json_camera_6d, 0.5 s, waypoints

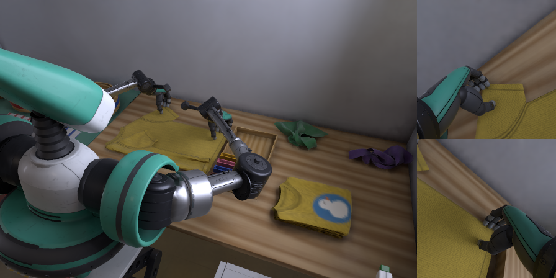R 33 -24 1294, 3 76 65, 36 -61 70, 36, tips 15 21 124, 21 72 126, 4 73 125, -13 73 121, -27 75 109. L -198 -139 1439, 4 76 65, -38 61 -69, 35, tips 15 -21 124, 21 -72 125, 4 -72 125, -12 -73 122, -27 -75 109. Base. Camera 1680, -3 -76 -65
{"right": {"position": [0.033, -0.024, 1.294], "rotation": [-0.932, -0.209, 0.297, 0.361, -0.612, 0.704], "gripper": 0.036, "thumb": [0.015, 0.021, 0.124], "index": [0.021, 0.072, 0.126], "middle": [0.004, 0.073, 0.125], "ring": [-0.013, 0.073, 0.121], "little": [-0.027, 0.075, 0.109]}, "left": {"position": [-0.198, -0.139, 1.439], "rotation": [0.925, 0.216, -0.312, -0.377, 0.614, -0.694], "gripper": 0.035, "thumb": [0.015, -0.021, 0.124], "index": [0.021, -0.072, 0.125], "middle": [0.004, -0.072, 0.125], "ring": [-0.012, -0.073, 0.122], "little": [-0.027, -0.075, 0.109]}, "base": [0.000, 0.000, 0.000]}

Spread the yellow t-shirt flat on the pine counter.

{"right": {"position": [0.034, -0.019, 1.299], "rotation": [-0.932, -0.209, 0.297, 0.361, -0.612, 0.703], "gripper": 0.036, "thumb": [0.015, 0.021, 0.124], "index": [0.021, 0.072, 0.126], "middle": [0.004, 0.073, 0.125], "ring": [-0.013, 0.072, 0.121], "little": [-0.027, 0.075, 0.109]}, "left": {"position": [-0.199, -0.133, 1.444], "rotation": [0.925, 0.216, -0.312, -0.377, 0.614, -0.694], "gripper": 0.036, "thumb": [0.015, -0.022, 0.124], "index": [0.021, -0.072, 0.125], "middle": [0.004, -0.072, 0.125], "ring": [-0.012, -0.073, 0.122], "little": [-0.027, -0.075, 0.109]}, "base": [0.000, 0.000, 0.000]}
